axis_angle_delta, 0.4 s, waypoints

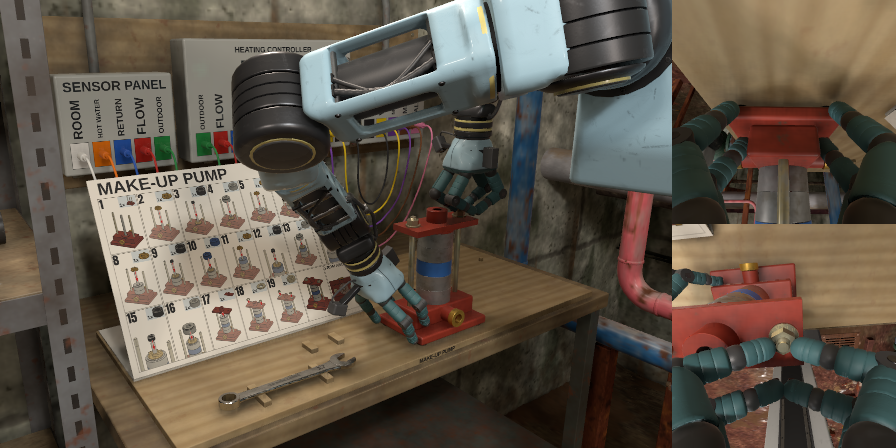R 346 -101 197, 0 1 -100, -31 -95 -1, 9, tips 19 -13 108, 19 12 109, -19 7 107, -19 -7 107. L 394 15 43, -12 -53 -84, 97 -23 0, 73, tips 19 45 131, 19 -45 131, -19 -38 132, -19 37 133. Base. Camera -110 757 464, 63 -73 -28, -76 -65 0

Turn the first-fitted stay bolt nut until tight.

right position: 0.1 0.4 2.2; rotation: -0.66 0.62 -0.42 0.5; gripper: 1.9; thumb: 0.0 -0.5 0.0; index: 0.0 0.6 0.0; middle: 0.0 1.0 0.1; ring: 0.0 -0.9 0.1
left position: 0.0 0.0 -0.1; rotation: 1.00 0.06 0.04 0.1; gripper: 7.3; thumb: 0.0 0.0 0.0; index: 0.0 0.0 0.0; middle: 0.0 1.9 -0.2; ring: 0.0 -1.9 -0.3
base: 0.0 0.0 0.0
